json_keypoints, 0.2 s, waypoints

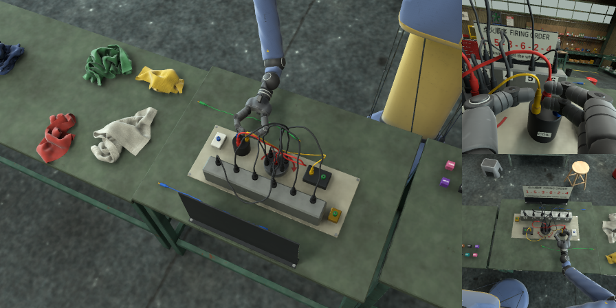R 718 -552 978, 99 9 -14, 10 -99 5, 13, tips 0 -19 158, 15 17 160, -15 17 160. Base. Camera 1499 12 2623, -36 -31 -88, -50 86 -9
{"arm": {"points": [599.4, -563.0, 994.3, 716.2, -535.9, 977.1, 719.4, -568.8, 978.8], "thumb": [0.0, -18.8, 158.4], "index": [15.2, 16.9, 159.6], "middle": [-15.2, 16.8, 159.6]}, "base": [0.0, 0.0, 0.000]}

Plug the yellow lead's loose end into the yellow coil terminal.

{"arm": {"points": [586.4, -563.8, 1000.0, 703.1, -535.2, 983.0, 706.6, -571.2, 984.9], "thumb": [0.0, -19.8, 158.4], "index": [15.2, 17.9, 159.6], "middle": [-15.2, 17.8, 159.6]}}
